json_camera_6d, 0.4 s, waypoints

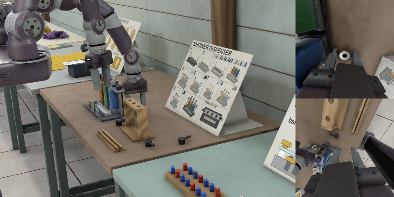R -167 -49 1809, 10 95 29, -63 29 -72, 42. L -46 44 2017, 7 96 28, 98 -13 18, 48. Base. Camera 615, -7 -96 -28
{"right": {"position": [-0.167, -0.049, 1.809], "rotation": [0.769, 0.113, -0.629, -0.632, 0.285, -0.720], "gripper": 0.042}, "left": {"position": [-0.046, 0.044, 2.017], "rotation": [-0.209, -0.261, 0.943, 0.975, -0.128, 0.180], "gripper": 0.048}, "base": [0.000, 0.000, 0.000]}

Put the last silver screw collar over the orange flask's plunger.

{"right": {"position": [-0.167, -0.049, 1.809], "rotation": [0.761, 0.121, -0.637, -0.641, 0.286, -0.712], "gripper": 0.042}, "left": {"position": [-0.046, 0.043, 2.017], "rotation": [-0.208, -0.261, 0.943, 0.975, -0.129, 0.180], "gripper": 0.000}, "base": [0.000, 0.000, 0.000]}
